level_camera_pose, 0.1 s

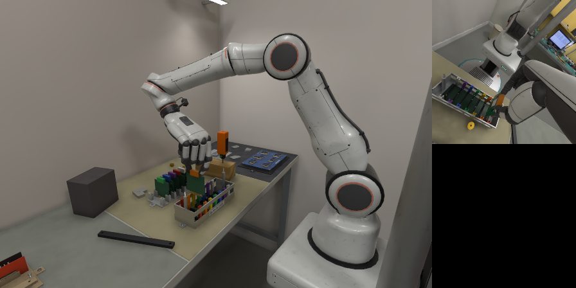R -72 312 709, -1 100 0, 82 1 -57, 18, tips 21 39 176, 22 93 177, 9 64 90, -15 61 80, -31 59 73. Base. Camera 494, 0 30 95, 100 1 0
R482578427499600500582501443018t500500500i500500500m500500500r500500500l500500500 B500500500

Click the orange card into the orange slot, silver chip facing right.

R482581427500600500582500442003t501514497i502487496l501500500
